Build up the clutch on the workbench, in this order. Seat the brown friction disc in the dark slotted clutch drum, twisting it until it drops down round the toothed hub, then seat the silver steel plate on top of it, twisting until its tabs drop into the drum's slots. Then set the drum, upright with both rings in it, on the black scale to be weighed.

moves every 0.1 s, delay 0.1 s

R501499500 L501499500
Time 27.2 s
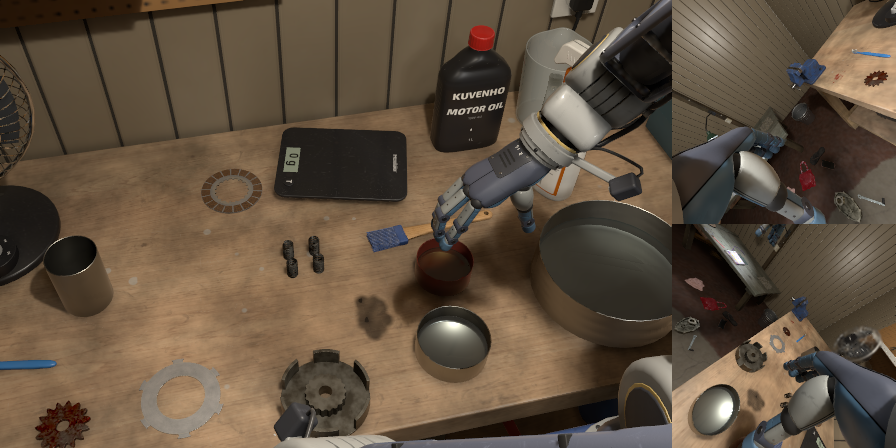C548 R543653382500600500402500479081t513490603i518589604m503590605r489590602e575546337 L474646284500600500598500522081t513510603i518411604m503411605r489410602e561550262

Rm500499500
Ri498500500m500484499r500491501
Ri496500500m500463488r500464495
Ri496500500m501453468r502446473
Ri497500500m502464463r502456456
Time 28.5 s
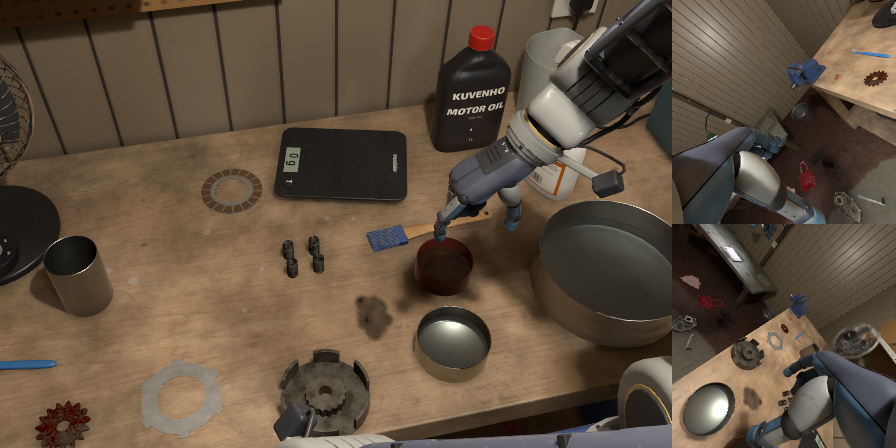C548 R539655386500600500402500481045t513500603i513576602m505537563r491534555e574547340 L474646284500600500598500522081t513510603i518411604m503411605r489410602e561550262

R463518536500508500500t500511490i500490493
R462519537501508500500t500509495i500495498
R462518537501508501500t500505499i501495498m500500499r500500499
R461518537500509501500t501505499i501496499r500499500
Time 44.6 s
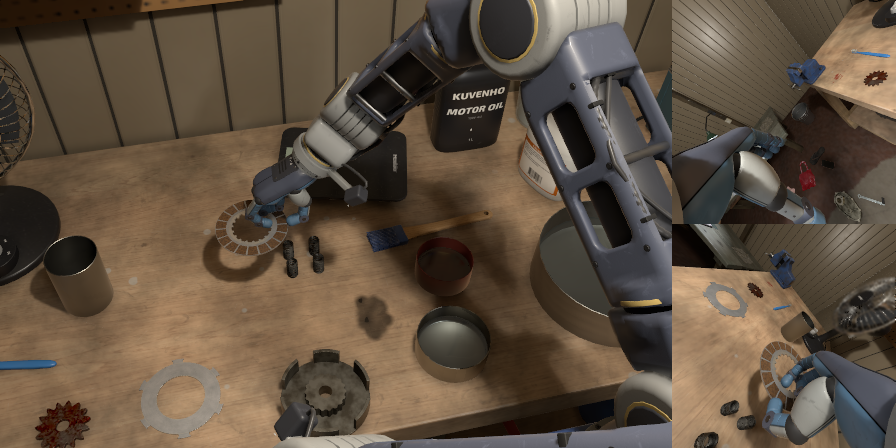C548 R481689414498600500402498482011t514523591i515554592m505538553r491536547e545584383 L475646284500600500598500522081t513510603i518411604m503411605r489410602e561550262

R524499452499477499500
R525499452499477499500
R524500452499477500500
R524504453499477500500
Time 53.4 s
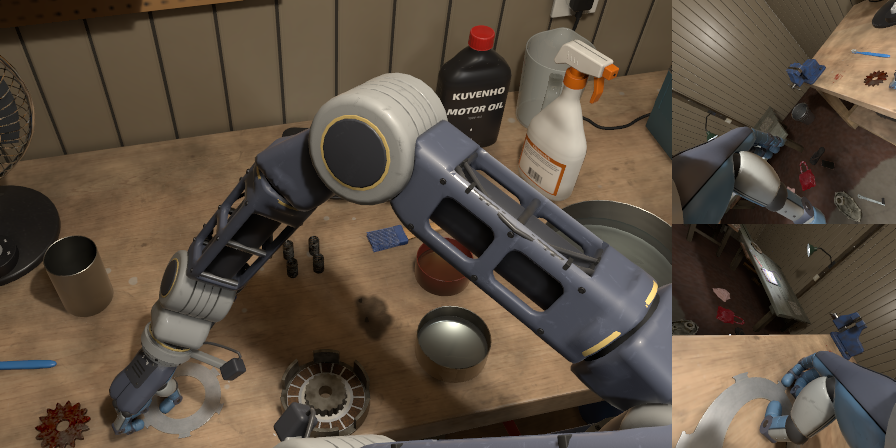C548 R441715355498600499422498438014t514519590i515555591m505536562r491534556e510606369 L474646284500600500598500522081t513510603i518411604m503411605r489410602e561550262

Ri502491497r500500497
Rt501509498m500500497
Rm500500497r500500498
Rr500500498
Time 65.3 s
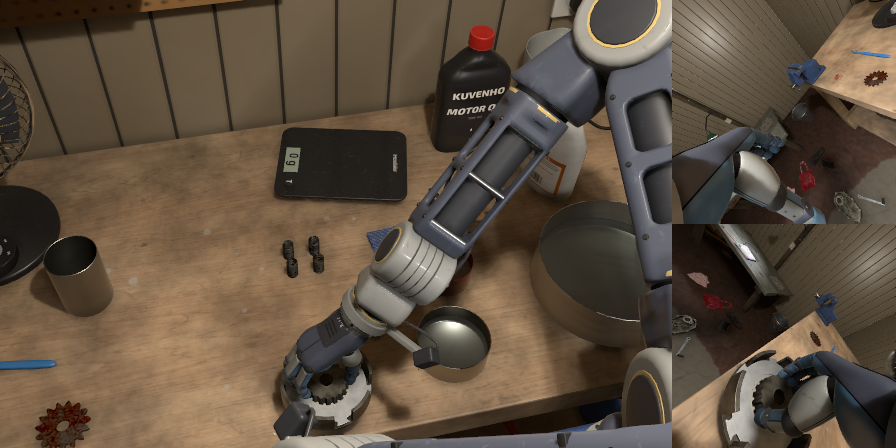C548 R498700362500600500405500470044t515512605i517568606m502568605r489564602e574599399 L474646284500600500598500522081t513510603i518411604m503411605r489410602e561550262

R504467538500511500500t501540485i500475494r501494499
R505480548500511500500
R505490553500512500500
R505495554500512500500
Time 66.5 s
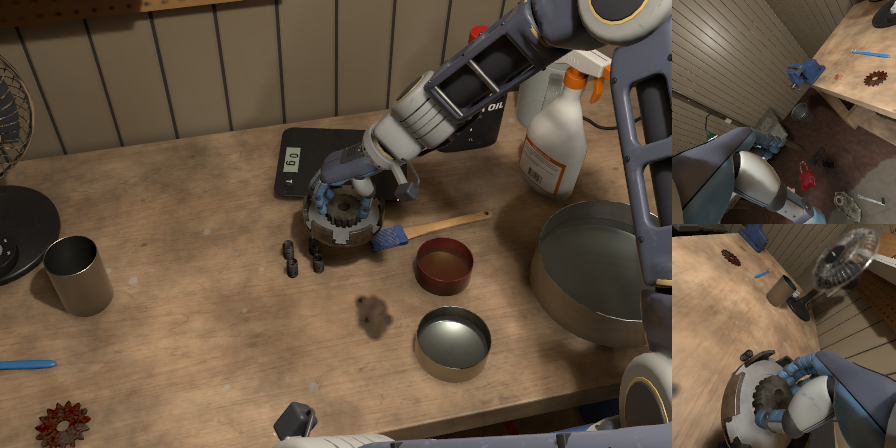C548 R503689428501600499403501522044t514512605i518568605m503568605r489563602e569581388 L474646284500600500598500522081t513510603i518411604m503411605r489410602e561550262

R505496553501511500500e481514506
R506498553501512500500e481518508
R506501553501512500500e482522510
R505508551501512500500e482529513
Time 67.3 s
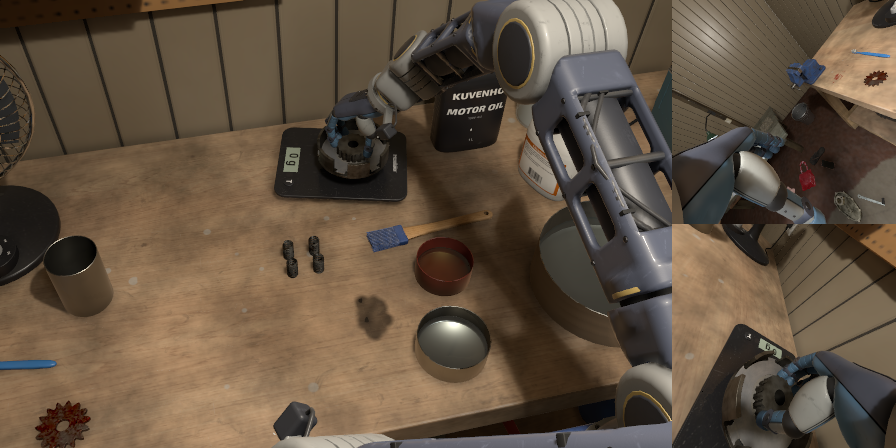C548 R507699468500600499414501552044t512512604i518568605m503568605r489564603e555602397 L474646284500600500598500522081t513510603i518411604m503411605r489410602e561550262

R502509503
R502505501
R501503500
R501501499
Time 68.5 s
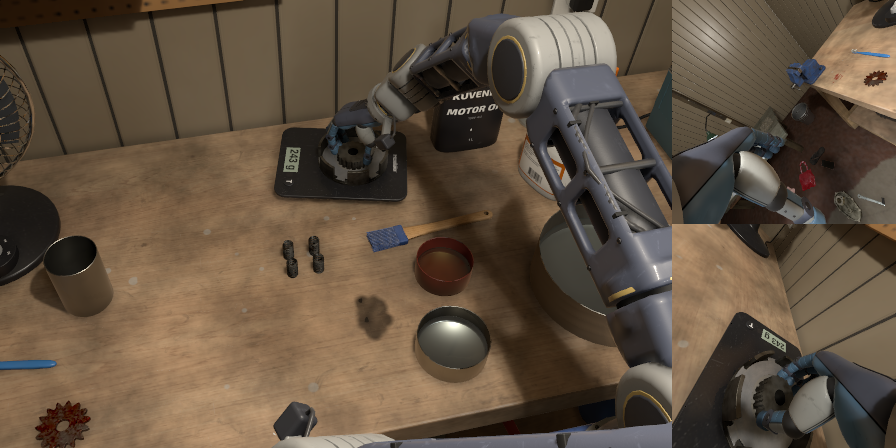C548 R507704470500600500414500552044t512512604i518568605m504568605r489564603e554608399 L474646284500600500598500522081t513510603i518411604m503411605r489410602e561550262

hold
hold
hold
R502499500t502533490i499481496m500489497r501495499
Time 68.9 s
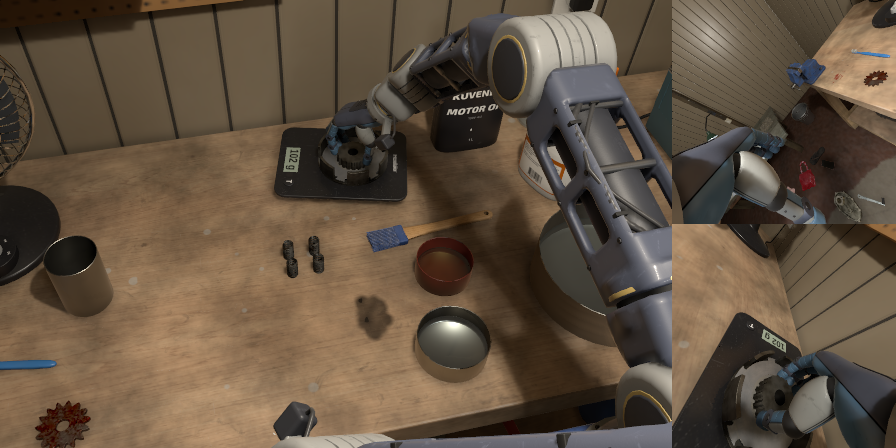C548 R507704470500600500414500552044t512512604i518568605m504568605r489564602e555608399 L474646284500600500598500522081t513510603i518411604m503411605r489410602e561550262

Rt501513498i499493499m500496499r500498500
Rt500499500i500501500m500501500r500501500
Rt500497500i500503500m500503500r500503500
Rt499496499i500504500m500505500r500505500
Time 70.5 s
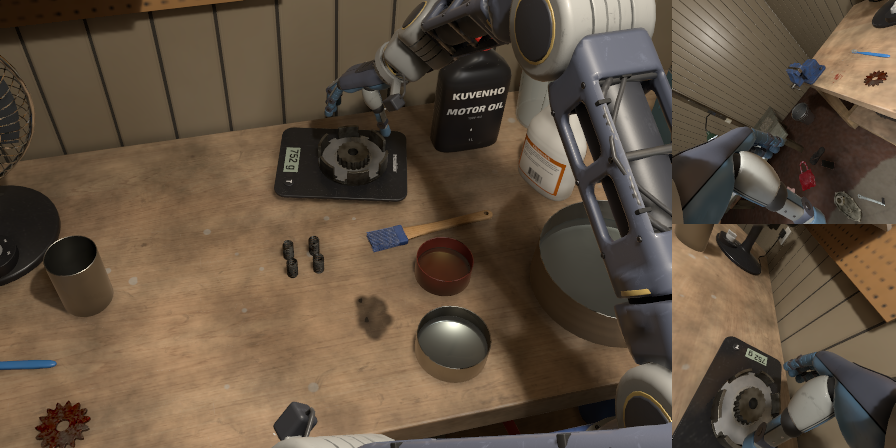C548 R509681464500600501414500552081t512490603i518589604m503590606r489590602e556591392 L474646284500600500598500522081t513510603i518411604m503411605r489410602e561550262

R514478473
R510485480
R507492489
hold
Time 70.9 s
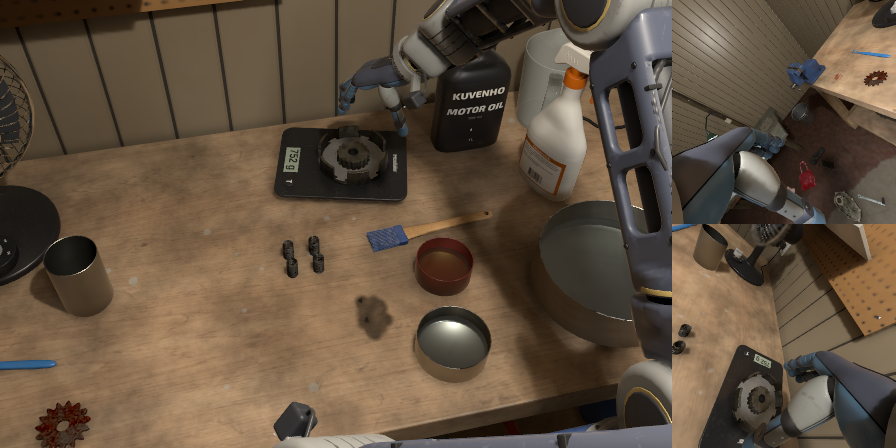C548 R514673454500600501415500552081t512489603i518589604m503590606r489590602e562577384 L474646284500600500598500522081t513510603i518411604m503411605r489410602e561550262

hold
hold
hold
R501499499
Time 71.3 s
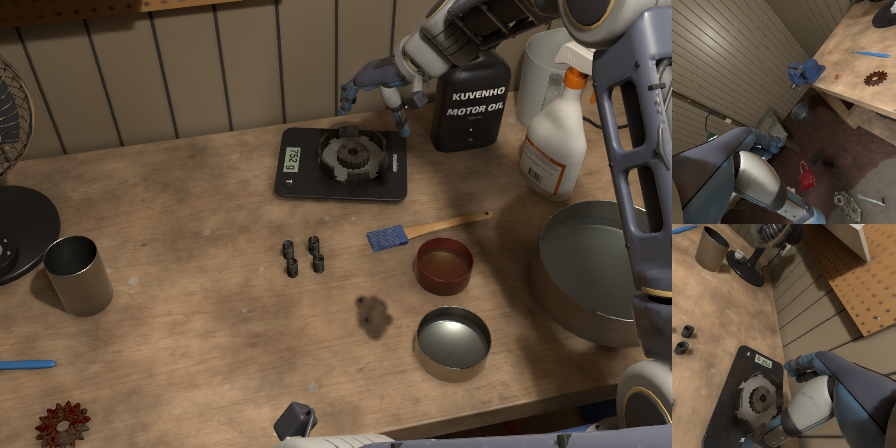C548 R514672454500600500414500552081t512489603i518589604m503590606r489590602e562576383 L474646284500600500598500522081t513510603i518411604m503411605r489410602e561550262

hold
hold
hold
hold
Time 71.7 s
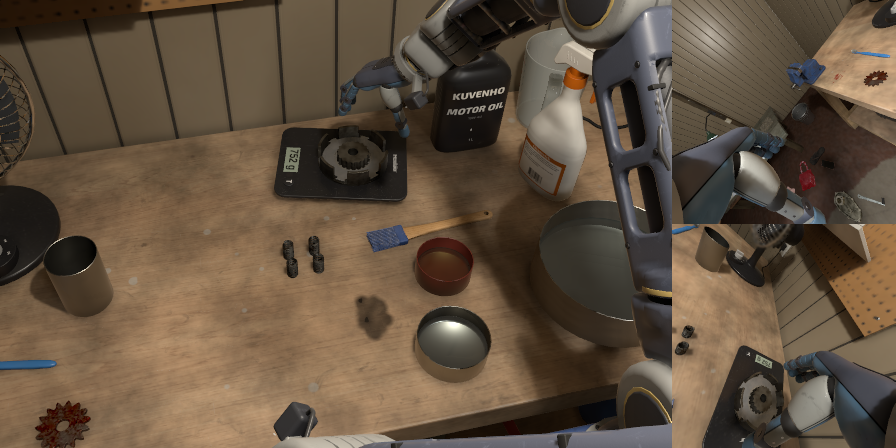C548 R514672454500600500414500552081t512489603i518589604m503590606r489590602e562576383 L474646284500600500598500522081t513510603i518411604m503411605r489410602e561550262

hold
hold
hold
hold
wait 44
done
